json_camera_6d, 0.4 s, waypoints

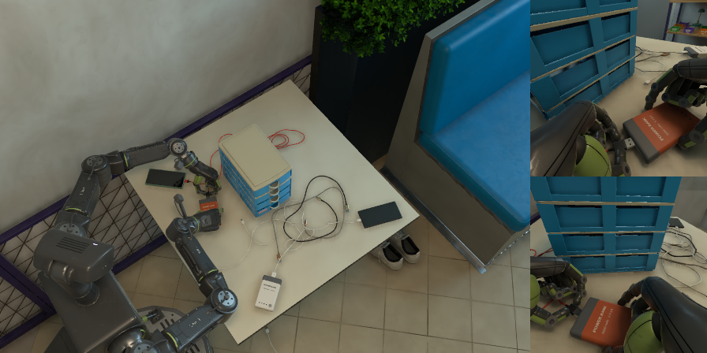R -203 132 2004, -8 -6 100, 98 -18 7, 40, tips 13 10 124, 15 84 125, 6 45 63, -10 43 56, -22 42 51. L -212 72 2059, 2 89 45, -100 2 1, 4, tips 17 -33 107, 18 -58 109, 7 -45 63, -10 -43 56, -22 -42 51. Base. Camera 1812, -2 -50 -86
{"right": {"position": [-0.203, 0.132, 2.004], "rotation": [-0.176, -0.982, -0.071, 0.981, -0.181, 0.067], "gripper": 0.040, "thumb": [0.013, 0.010, 0.124], "index": [0.015, 0.084, 0.125], "middle": [0.006, 0.045, 0.063], "ring": [-0.010, 0.043, 0.056], "little": [-0.022, 0.042, 0.051]}, "left": {"position": [-0.212, 0.072, 2.059], "rotation": [-0.001, 0.452, -0.892, -1.000, 0.019, 0.011], "gripper": 0.004, "thumb": [0.017, -0.033, 0.107], "index": [0.018, -0.058, 0.109], "middle": [0.007, -0.045, 0.063], "ring": [-0.010, -0.043, 0.056], "little": [-0.022, -0.042, 0.051]}, "base": [0.000, 0.000, 0.000]}

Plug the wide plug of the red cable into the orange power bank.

{"right": {"position": [-0.203, 0.135, 2.008], "rotation": [-0.181, -0.981, -0.065, 0.980, -0.185, 0.067], "gripper": 0.025, "thumb": [0.011, 0.047, 0.116], "index": [0.019, 0.047, 0.116], "middle": [0.006, 0.045, 0.064], "ring": [-0.010, 0.043, 0.056], "little": [-0.022, 0.042, 0.051]}, "left": {"position": [-0.212, 0.071, 2.059], "rotation": [0.083, 0.464, -0.882, -0.994, 0.103, -0.039], "gripper": 0.000, "thumb": [0.019, -0.044, 0.101], "index": [0.021, -0.047, 0.102], "middle": [0.007, -0.044, 0.063], "ring": [-0.010, -0.042, 0.056], "little": [-0.022, -0.042, 0.051]}, "base": [0.000, 0.000, 0.000]}
